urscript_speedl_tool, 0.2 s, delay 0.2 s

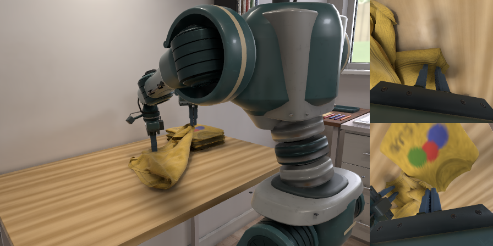R 28 271 1140, 0 100 0, 99 0 12, 2. L -131 370 1111, 4 100 1, -20 0 98, 19. Base. Camera 1186, -1 23 97, 100 2 0

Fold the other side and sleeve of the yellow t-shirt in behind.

speedl(in_tool([0.000, 0.000, 0.000, 0.00, 0.00, 0.00]), a=5) # right
rq_move(247) # right
speedl(in_tool([-0.002, 0.000, -0.003, 0.00, 0.00, 0.00]), a=5) # left
rq_move(222) # left
set_base([0.000, 0.000, 0.00])
